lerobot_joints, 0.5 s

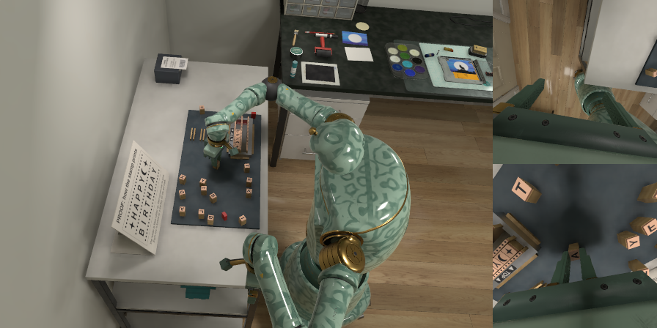R joints 99 43 -84 102 -131 114 43, 534 -200 871, 0 0 -100, 36 93 1, 19. L joints 132 77 -88 136 165 -133 111, 349 307 1011, 0 -1 -100, 0 -100 1, 110. Torso joints 207. Base. Camera 397 752 2165, 1 -59 -80, -99 -11 7
{"right_j1.pos": 99.2, "right_j2.pos": 42.5, "right_j3.pos": -83.7, "right_j4.pos": 101.6, "right_j5.pos": -131.0, "right_j6.pos": 114.0, "right_j7.pos": 42.5, "right_grip.pos": 17, "left_j1.pos": 131.9, "left_j2.pos": 76.8, "left_j3.pos": -87.5, "left_j4.pos": 135.5, "left_j5.pos": 164.7, "left_j6.pos": -132.8, "left_j7.pos": 111.5, "left_grip.pos": 100, "t1.pos": 206.6, "forward.pos": 0.0, "left.pos": 0.0, "turn_left.pos": 0.0}

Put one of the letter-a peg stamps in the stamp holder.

{"right_j1.pos": 104.2, "right_j2.pos": 42.6, "right_j3.pos": -83.5, "right_j4.pos": 101.4, "right_j5.pos": -128.8, "right_j6.pos": 118.1, "right_j7.pos": 39.4, "right_grip.pos": 0, "left_j1.pos": 131.9, "left_j2.pos": 76.8, "left_j3.pos": -87.5, "left_j4.pos": 135.5, "left_j5.pos": 164.7, "left_j6.pos": -132.8, "left_j7.pos": 111.4, "left_grip.pos": 100, "t1.pos": 206.6, "forward.pos": 0.0, "left.pos": 0.2, "turn_left.pos": 0.0}
